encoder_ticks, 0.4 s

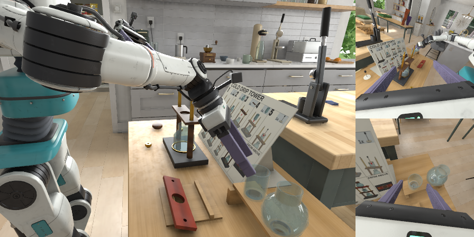R joints 75 63 -90 105 -138 71 84, 565 -401 158, 52 -30 -80, -50 -86 0, 82. L joints 19 42 14 122 -73 87 -7, 404 176 387, 26 -89 -37, -83 -41 39, 128. Torso joints 395. Base. Camera 246 -810 448, 29 89 -35, 95 -30 3
2898,2766,1022,3244,477,2853,2998,82,2259,2526,2211,3438,1214,3039,1967,128,395,0,0,2048

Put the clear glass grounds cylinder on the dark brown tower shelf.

2900,2749,996,3201,472,2818,2999,82,2259,2526,2211,3437,1214,3039,1967,128,395,0,0,2048
